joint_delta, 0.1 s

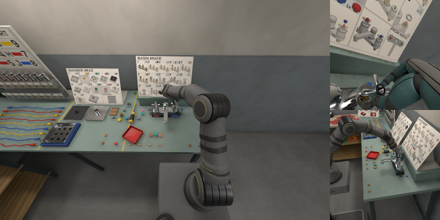R joints -1 38 23 89 -63 53 100, 581 76 937, 2 0 -100, 72 -69 1, 10, tips 14 23 104, 14 52 106, 6 38 53. Torso joints 559. Base. Head 0 50. Camera 17 159 1527, 64 0 -77, 0 -100 0

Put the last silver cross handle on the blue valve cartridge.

R497513492505490484517490t501511497i501490497m500500500 B500500500
